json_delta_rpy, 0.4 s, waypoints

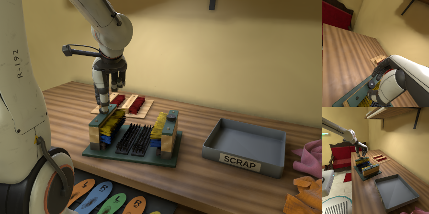R 520 180 142, 3 2 -100, 78 62 4, 44, tips 21 34 177, 33 99 178, 9 99 178, -14 57 94, -31 56 85. Base. Camera -147 -295 461, 86 35 -38, 39 -92 4

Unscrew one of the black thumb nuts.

{"arm": {"position": {"x": 0.0, "y": 0.0, "z": -15.3}, "rotation": {"roll": 0.0, "pitch": -0.2, "yaw": 0.5}, "thumb": {"thumb_x": -0.2, "thumb_y": 0.4, "thumb_z": 0.1}, "index": {"index_x": 0.0, "index_y": -0.1, "index_z": 0.3}, "middle": {"middle_x": 0.0, "middle_y": 0.2, "middle_z": 0.0}, "ring": {"ring_x": -0.1, "ring_y": -0.1, "ring_z": -0.8}, "little": {"little_x": 0.7, "little_y": -0.5, "little_z": -0.2}}, "base": {"forward": -0.3, "left": 0.0, "turn_left": 0.0}}
